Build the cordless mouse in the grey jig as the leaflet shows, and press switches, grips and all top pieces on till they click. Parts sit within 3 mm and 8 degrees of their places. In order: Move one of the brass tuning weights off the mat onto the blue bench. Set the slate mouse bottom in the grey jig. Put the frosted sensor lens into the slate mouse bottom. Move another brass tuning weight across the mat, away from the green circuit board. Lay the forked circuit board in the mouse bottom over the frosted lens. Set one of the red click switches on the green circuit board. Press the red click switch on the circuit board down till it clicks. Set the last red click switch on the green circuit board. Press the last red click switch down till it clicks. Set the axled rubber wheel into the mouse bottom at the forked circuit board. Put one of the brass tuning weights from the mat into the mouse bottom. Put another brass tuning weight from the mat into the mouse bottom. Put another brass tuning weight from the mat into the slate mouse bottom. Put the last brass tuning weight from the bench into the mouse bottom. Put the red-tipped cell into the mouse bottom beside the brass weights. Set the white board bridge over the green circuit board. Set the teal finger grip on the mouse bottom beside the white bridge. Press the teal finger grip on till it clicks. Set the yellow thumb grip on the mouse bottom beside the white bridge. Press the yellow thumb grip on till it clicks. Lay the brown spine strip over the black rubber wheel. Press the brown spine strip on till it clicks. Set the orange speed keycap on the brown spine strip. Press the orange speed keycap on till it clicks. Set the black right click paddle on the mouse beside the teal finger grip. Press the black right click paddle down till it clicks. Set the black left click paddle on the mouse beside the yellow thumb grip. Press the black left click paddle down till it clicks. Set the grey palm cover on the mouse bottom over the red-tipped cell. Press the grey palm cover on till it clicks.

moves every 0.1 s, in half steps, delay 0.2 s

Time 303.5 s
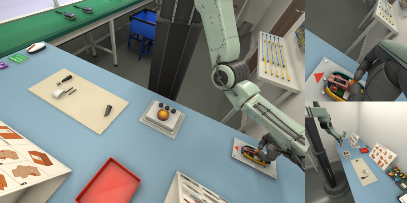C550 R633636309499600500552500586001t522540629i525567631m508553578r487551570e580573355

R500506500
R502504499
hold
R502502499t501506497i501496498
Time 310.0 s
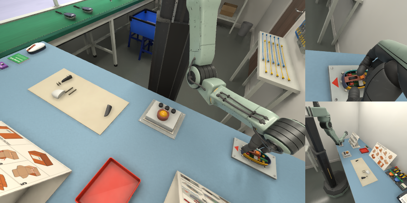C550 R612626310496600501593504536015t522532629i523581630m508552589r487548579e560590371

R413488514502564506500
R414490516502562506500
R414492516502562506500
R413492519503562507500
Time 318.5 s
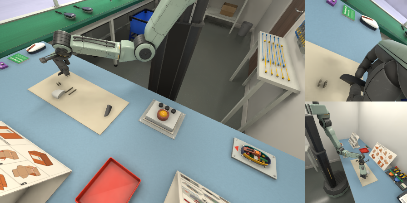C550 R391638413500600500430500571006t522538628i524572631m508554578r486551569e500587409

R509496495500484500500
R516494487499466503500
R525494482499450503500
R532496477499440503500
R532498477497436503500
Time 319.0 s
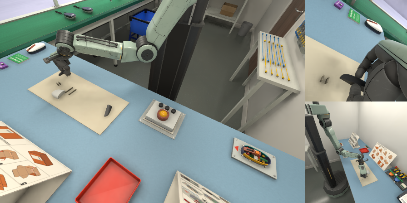C550 R392638412499600500421500561006t522538628i524572631m508554578r486551569e504589410

R531498475497434503500
R529498476496436501500t500502500i501495498
R530500478496436501500
R530502478496436501500
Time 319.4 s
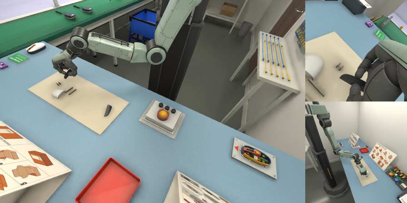C550 R399637406498600499402498518006t522538628i524572631m508554578r486551569e515593414

R529500476496436501500
R529502476496434500500
R531504475495432498500
R533502474495430498500
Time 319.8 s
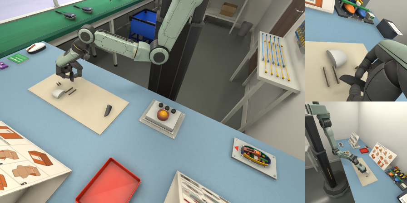C550 R406637401498600496405497470006t522537629i524571631m508554578r486551569e519594417

R532502472495428498500
R532504472495428498500
R532504472497428497500
R532504472497428497500
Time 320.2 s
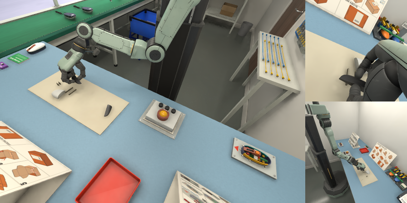C550 R412637396500600494429496430006t522537629i524571631m508554578r486551569e514593419

R532504472496428495500
R532506472498428494500
R532508472498428494500
R533510470500428494500
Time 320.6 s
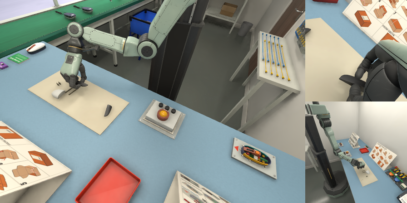C550 R420638389505600493482494402006t522537629i524571631m508554578r486551569e503589419

R533514470500428496500
R528522474500438496500
R518534485500462496500
R509538495
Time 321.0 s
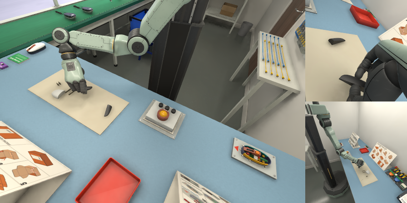C550 R427641383510599497536494407006t522537629i524571631m508554578r486551569e491583415

R502522499500496500500
hold
R500498500500500500500
hold
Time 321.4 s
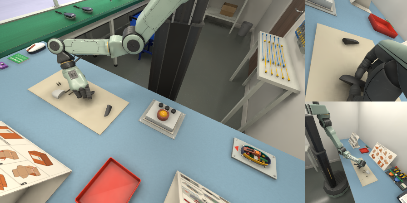C550 R430648381512599499552493415006t522537629i524571631m508554578r486551569e487580412

R502502499500502500500
R503510501502508506500
R501514502505510507500
R500512500504506505500
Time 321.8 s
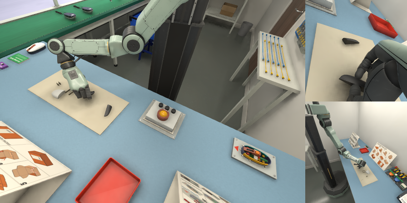C550 R430648381512599499551493414006t522537629i524571631m508554578r486551569e487580412

R499508498501502502500
R500506500
R500504500
hold
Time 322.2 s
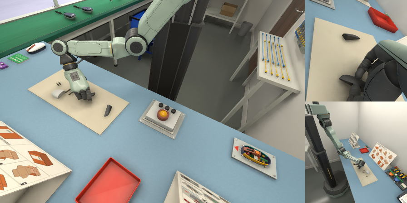C550 R430650381509600501548496412006t522537629i524571631m508554578r486551569e490582412

hold
Rt501503499i500497498
Rt500501500i500499499
Rt500499500i501500500
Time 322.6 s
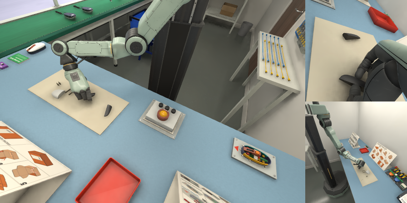C550 R430651381509600501548496412006t522537629i524571631m508554578r486551569e490582412

Ri500501500
Rt500499500
Rt500499500i500501500
Rt500498500i500502500
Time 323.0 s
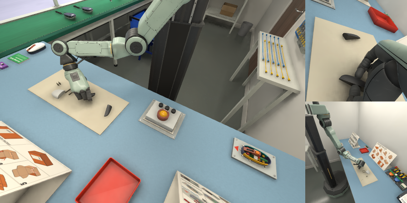C550 R430651381509600501548496412008t522536629i524572631m508554578r486551569e490582412

Rt500495500i499506500m500500502r500499502
Rt500496500i499506500m500499506r500498505
Rt500499500m500500507r501498507
Rm500500507r500499506
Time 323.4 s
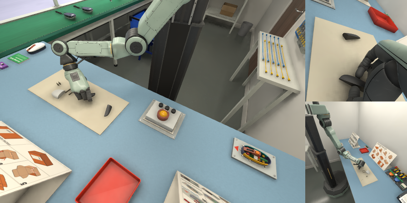C550 R430651381509600501548496412014t522532629i524577631m508554579r486551571e490582412

R500496500m500500505r500499505
R500490500i500501500m500499504
R500476500500510500500
R498462501501522502500
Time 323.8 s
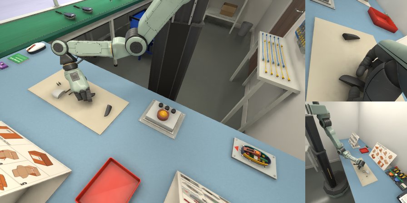C550 R430650381509600501548496412015t522532629i523579631m508553588r486549578e490582412

R498466501501542502500
R500484500500562500500r500500501
R500498500499572503500
R498500501501576502500
